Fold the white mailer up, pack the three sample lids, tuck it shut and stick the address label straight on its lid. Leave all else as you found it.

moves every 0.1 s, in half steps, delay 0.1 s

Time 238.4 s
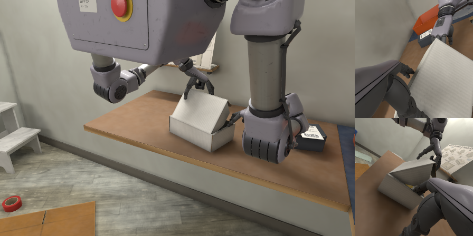C525 R565616462484597521439474575096t515488623i526607624m505609625r489540566l473538560e551570368 L524594502497600500402497481096t515510622i526393624m505394625r489460566l473462560e443568451

Ri500498501m500473503 Li500503501
Ri500498501m500472502
Ri500497501
Rm500472502 Lt500498501
Rm500472502
Rm500471502
Li500503500
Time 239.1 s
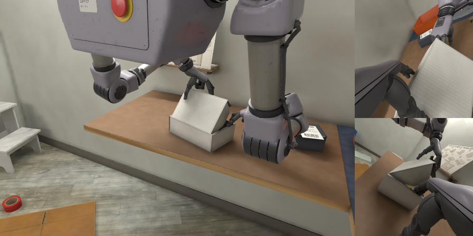C525 R565616462484596521439474575096t515488623i526606624m505608625r489540566l473538560e550570368 L524594502497600500402497481096t515510623i526394624m505394625r489460566l473462560e443568451

hold
Li500504501
Rm500471501 Li499507502
Rm500470501 Li499509503
Lt500498500i499509503
Li499507502
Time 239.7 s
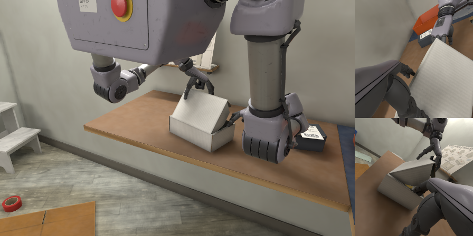C525 R565616462484596521439474575096t515488623i526606624m505608625r489540566l473538560e550570368 L524594502497600500402497481096t515510623i525399625m505394625r489460566l473462560e443568451

Li500504501
Rm500470501 Li500502500
hold
Li500501500
Rm500470501
Li500501500
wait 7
Li500502501
Rm500470502
hold
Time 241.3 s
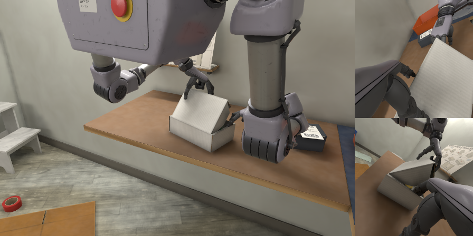C525 R565616462484596521439474575096t515488623i526606624m505607625r489540566l473538560e550570368 L524594502497600500402497481096t516510623i525403626m505394625r489460566l473462560e443568451

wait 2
Li500501500
Rm500470501 Li500500499
Li500499499
hold
Li500502501
Li500504501
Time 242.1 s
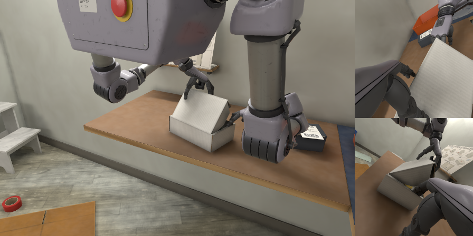C525 R565616462484596521439474575096t515488623i526606624m505607625r489540566l473538560e550570368 L524594502497600500402497481096t516509623i525402626m505394625r489460566l473462560e443568451

hold
Li500503501
Li500503501
Lt499498500
Li500501500
Li500499500
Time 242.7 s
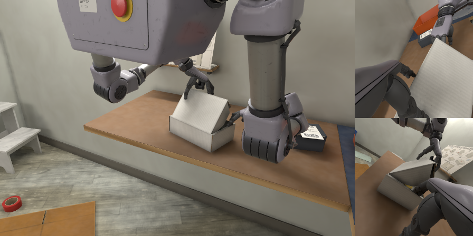C525 R565616462484596521439474575096t515488623i526606624m505607625r489540566l473538560e550570368 L524594502497600500402497481095t516509623i525404627m505394625r489460566l473462560e443568451

hold
Li500499500
Rm500470501
Li500499499
Li500498499
hold
Li500499500
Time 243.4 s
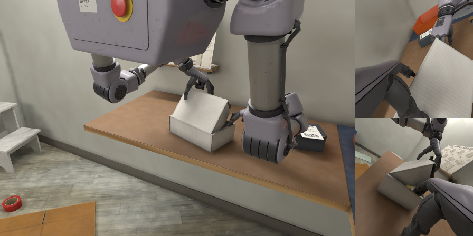C525 R565616462484596521439474575096t515488623i526606624m505607625r489540566l473538560e550570368 L524594502497600500402497481096t515509623i525401626m505394625r489460566l473462560e443568451

Li500501501
hold
Li500501500
hold
Li500499499
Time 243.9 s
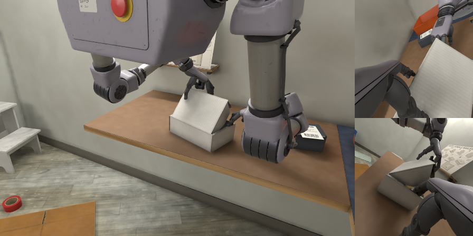C525 R565616462484596521439474575096t515488623i526606624m505607625r489540566l473538560e550570368 L524594502497600500402497481096t515509623i525400626m505394625r489460566l473462560e443568451

Li500496498
Li501494498
Li501493497
Li501492497
Li501491497
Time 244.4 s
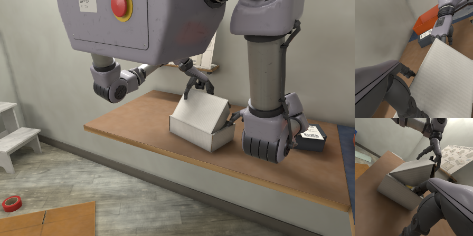C525 R565616462484596521439474575096t515488623i526606624m505606625r489540566l473538560e550570368 L524594502497600500402497481096t515509623i525400626m505394625r489460566l473462560e443568451

Li501492497
Lt500499501i501493497
Li501495498
hold
Lt500499500
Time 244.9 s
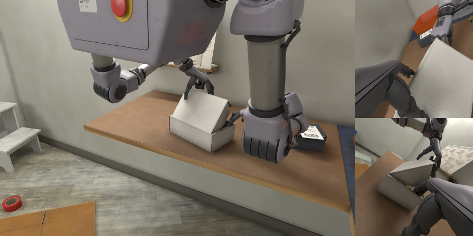C525 R565616462484596521439474575096t515488623i526606624m505607625r489540566l473538560e550570368 L524594502497600500402497481096t515509623i526394624m505394625r489460566l473462560e443568451

R502528492
R500530496 L502504498500504502500
L502508504498514510500i500499499
L504512510496522514500
L504518510498520512500i500501500
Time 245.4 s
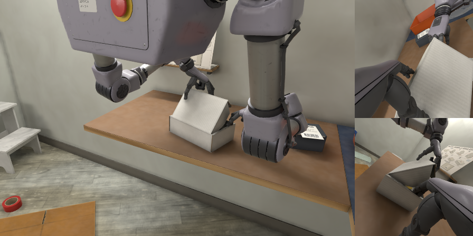C525 R564616463484596522439473574096t515488623i526606624m505604625r489540566l473538560e550570369 L524595503494600500401494484096t516509623i526392623m505394625r489460566l473462560e445567452

L500524504500514506500
Rm500473502 L494526496500506500500
L490526490500502494500t497498500
Rm500474502 L490518490
hold
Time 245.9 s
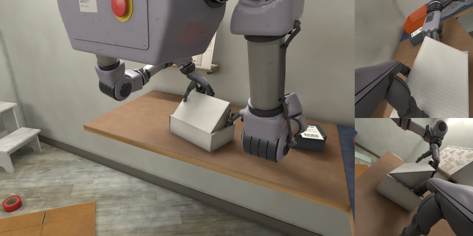C525 R564616463484596522439473574096t515488623i526606624m505604625r489540566l473538560e550570369 L523600503490600500401490495096t516509623i526395624m505394625r489460566l473462560e447567454

Rm500475502
Rm500475503
Rm500476503 Li500497499
hold
Rm500476503 Lr500501500
Rm500476503
Rm500477503
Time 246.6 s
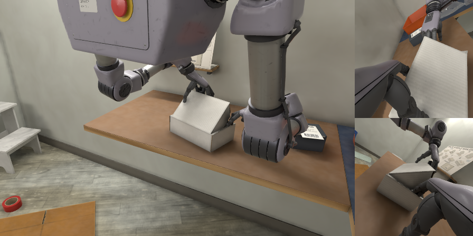C525 R564616463484596522439472574096t515488623i526606624m505605625r489540566l473538560e550570369 L523600503490600500401490495096t516509622i526393624m505394625r489460566l473462560e446567453

hold
Lt498498501
Rm500477503 Li500501500
hold
Rm500478503
hold
Li500499500
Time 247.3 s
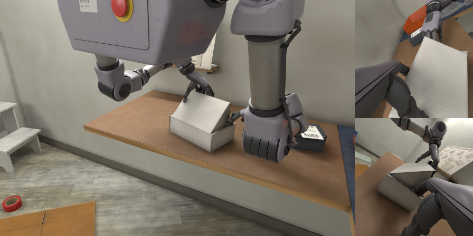C525 R564616463484596522438472574096t515488623i526606624m505606626r489540566l473538560e550570369 L523600503490600500401490495096t515510623i526395625m505394625r489460566l473462560e446567453

Rm500478502
hold
hold
hold
hold
Rm500479502
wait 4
Rm500480503
hold
hold
Li500501500
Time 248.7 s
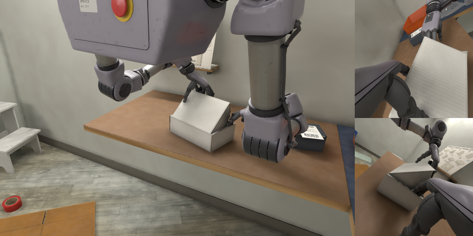C525 R564616463484596522439473574096t515488623i526606624m505606625r489540566l473538560e550570369 L523600503490600500401490495096t515510623i526394624m505394625r489460566l473462560e446567453

hold
Lt499498500
Rm500480503
Li500501501
Lt499497501
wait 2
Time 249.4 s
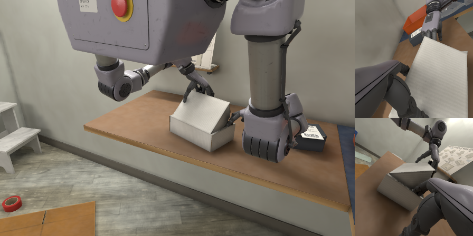C525 R564616463484596522439473574096t515488623i526606624m505606625r489540566l473538560e550570369 L523600503490600500401490495096t515510623i526394624m505394625r489460566l473462560e446567453

hold
Rm500481503 Li500502500
Lt499497500r500500499
Lt499498500
hold
Lt499497501i500503501
Li500505502
Li499506502r500500501
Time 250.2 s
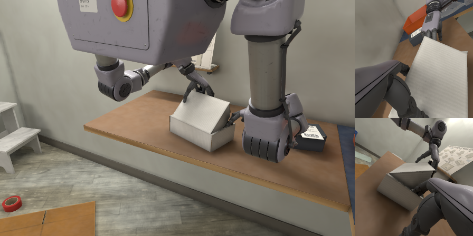C525 R564616463484596522439473574096t515488623i526606624m505606625r489540566l473538560e550570369 L523600503490600500401490495096t515510623i526395624m505394625r489460565l473462560e446567453

Li499507502
hold
Li499506502
Lt499498500i499506502
hold
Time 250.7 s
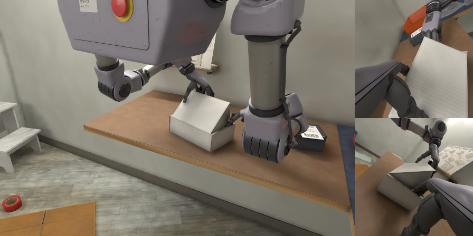C525 R565616463484596522439473574096t515488623i526606624m505606625r489540566l473538560e550570369 L523600503490600500401490495096t515510623i525399626m505394625r489460566l473462560e446567453

Li499506501
Lt499497501i500504501r500501500
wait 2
Li500503500
Lt500498500
Li500502500r500500499
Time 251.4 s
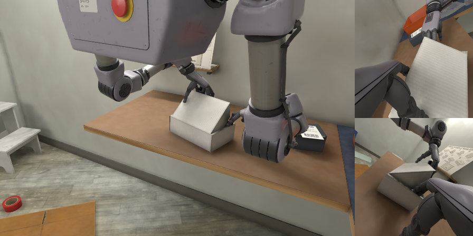C525 R565616463484596522439473574096t515488623i526606624m505606625r489540566l473538560e550570369 L523600503490600500401490495096t515510623i525401626m505394625r489460567l473462560e446567453

L498520500500502500500i500504501
L504536504500504500500t500497501i499505502
Rm500481502 L508546508500504500500t499497501
L510550510500502496500i500502500
L508546510500500484500t497496501r500501499
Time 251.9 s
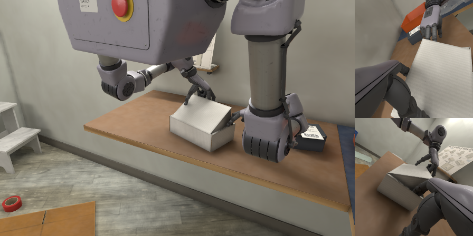C525 R565616463484596522438473574096t515488623i526606624m505607625r489540566l473538560e550570369 L525605505489599500401489497096t516511623i525402627m505394625r489460566l473462560e449566454

Ri500499500m500481503 L502538510501502470500i500500499
L496534506503502458500i500497499r500500501
L494532502503502456500t496495501i500495498r500500501
L496522502501500466500t497497500i501493498
L496518500i501491497
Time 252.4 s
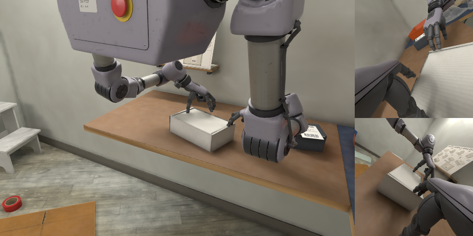C525 R564616463484596522439473574096t515488623i526605624m505607625r489540566l473538560e550570369 L528611508514599500401514497096t516512623i525403627m505394625r489460566l473462560e444567452

hold
Lt495495501
Ri500498501 Lt494494501
hold
Rm500480504 Lt493494501
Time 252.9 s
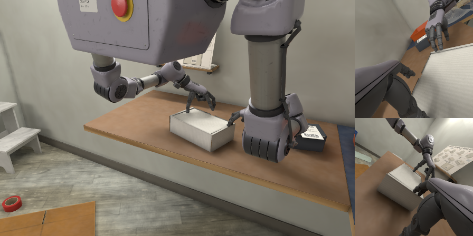C525 R565616463484596522439473574096t515488623i526605624m505607625r489540566l473538560e550570369 L528611508515599500401515496096t517513622i525399626m505394625r489460566l473462560e443568452

Ri500497501
Ri500496501 Lt492494501
Ri500495501
Ri499495501
Ri500496501 Lt492493501
Ri500496501
Ri499495502 L494522496502504490500
Rm500480503 Lt492494500
Ri499495501 Lt491494500
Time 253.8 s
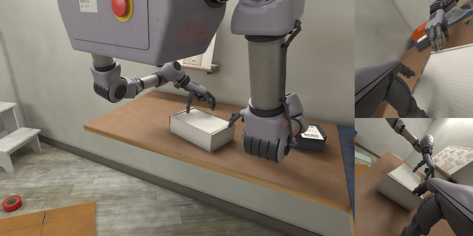C525 R565616463484596522439473574096t515488623i525600626m505607626r489540566l473538560e550570369 L528611508515599500401515496096t516513622i525399626m505394625r489460566l473462560e443568452

Ri500498500 L496522496
Ri500500499m500480502
Ri500498500 Lt491493501
Ri500497501 Lt490493501
L494510496502504492500
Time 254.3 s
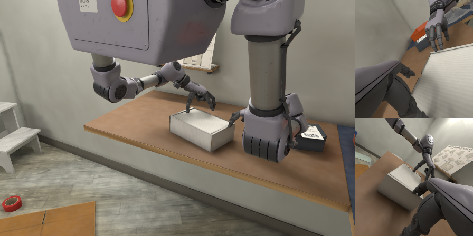C525 R565616463483596522439473574096t515488623i525600625m505607625r489540566l473538560e551570369 L528611508515599500401515496096t516513622i525399626m505394625r489460566l473462560e443568452

Ri500496501 L492496494502504496500
L494480494500504498500
L496464492500502500500t501500500
L496470496t507504500
Ri499495501 L496488496500500500500t508505500
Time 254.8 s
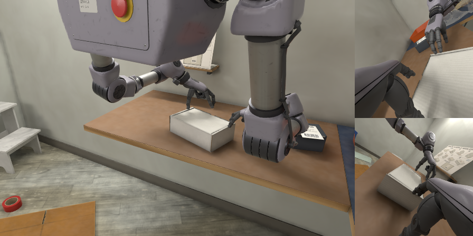C525 R565616463483596522439473574096t515488623i525599626m505606625r489540566l473538560e551570369 L527606507514599501401514497096t508507623i525399626m505394625r489460566l473462560e442568452

Lt506504500
hold
Ri499494502
hold
hold
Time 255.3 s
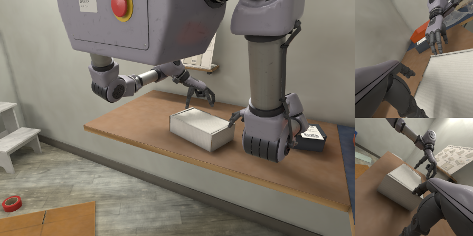C525 R565616463483596522439473574096t515488623i525599626m505606625r489540566l473538560e551570369 L527605507514599501401514497096t515512623i525399626m505394625r489460566l473462560e441567452

Ri500498500m500480502
Ri500500499
Ri500501499
Rm500481502
Ri501506498
Ri501507498
Ri501506498m500481502
Ri501507497
Ri501509497
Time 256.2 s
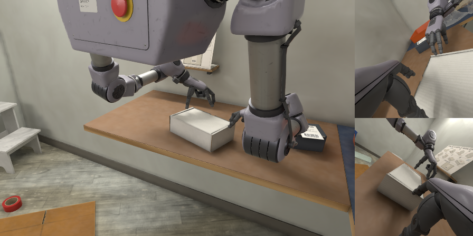C525 R565616463484596522439473574096t515488623i525600626m505608625r489540566l473538560e551570369 L527605507514599501401514497096t515512623i525399626m505394625r489460566l473462560e441568452

Ri501510496
Ri501511496
Ri501511496
Ri501511496m500478503
Ri501512495
Rm500476503
hold
Ri500498501m500477503
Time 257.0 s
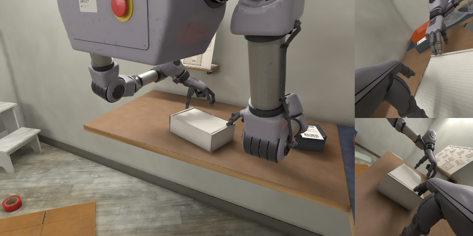C525 R564616463484596522439473574096t515488623i526610623m505607624r489540566l473538560e550570369 L526605507514599501401514497096t515512623i525399626m505394625r489460566l473462560e441567452

Ri500497501
Ri500497501
Ri500498501
hold
Rm500477504
hold
hold
Rm500477503
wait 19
Rm500476502
hold
hold
hold
